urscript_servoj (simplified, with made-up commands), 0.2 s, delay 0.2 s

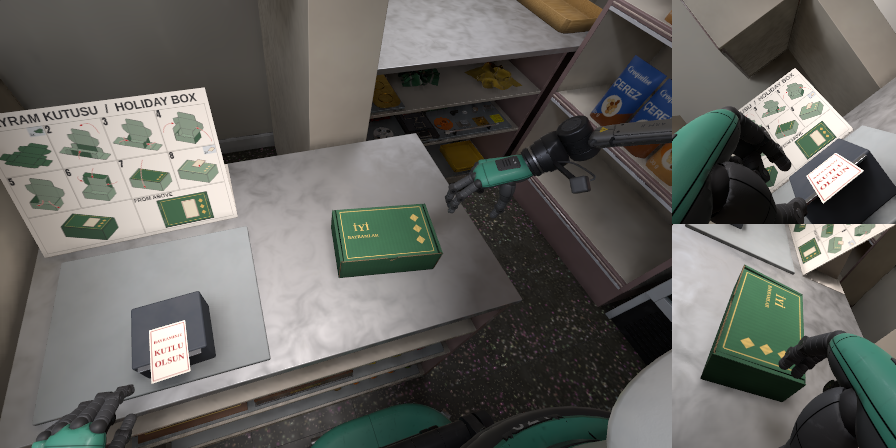R joints -45 136 14 94 8 40 85, 485 -240 133, -7 14 -99, 39 91 10, 80, tips 15 -1 124, 24 94 125, 6 94 125, -9 40 66, -21 39 59. L joints -43 11 56 124 115 -53 -73, 289 435 146, 65 -19 -74, -71 19 -67, 16, tips 15 -25 124, 15 -68 126, 6 -43 75, -10 -40 66, -21 -39 59. Torso joints 284. Base. Camera 148 205 696, 54 -21 -81, -29 -95 5
right: servoj([-0.7893, 2.3816, 0.2370, 1.6337, 0.1321, 0.7062, 1.4763])
right: rq_move(42)
right: set_thumb([0.015, -0.001, 0.124])
right: set_index([0.024, 0.094, 0.125])
right: set_middle([0.006, 0.094, 0.125])
right: set_ring([-0.009, 0.040, 0.066])
right: set_little([-0.021, 0.039, 0.059])
left: servoj([-0.7539, 0.1905, 0.9841, 2.1663, 2.0147, -0.9315, -1.2669])
left: rq_move(214)
left: set_thumb([0.015, -0.025, 0.124])
left: set_index([0.015, -0.068, 0.126])
left: set_middle([0.006, -0.043, 0.075])
left: set_ring([-0.010, -0.040, 0.066])
left: set_little([-0.021, -0.039, 0.059])
set_torso([0.284])
set_base([0.000, 0.000, 0.0000])

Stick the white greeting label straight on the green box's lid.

right: rq_move(58)
right: set_thumb([0.051, 0.026, 0.121])
right: set_index([0.025, 0.114, 0.119])
right: set_middle([0.006, 0.109, 0.125])
right: set_ring([-0.010, 0.041, 0.079])
right: set_little([-0.021, 0.039, 0.064])
left: servoj([-0.7554, 0.1900, 0.9865, 2.1681, 2.0160, -0.9322, -1.2649])
left: rq_move(213)
left: set_thumb([0.015, -0.025, 0.125])
set_base([0.000, 0.000, 0.0002])
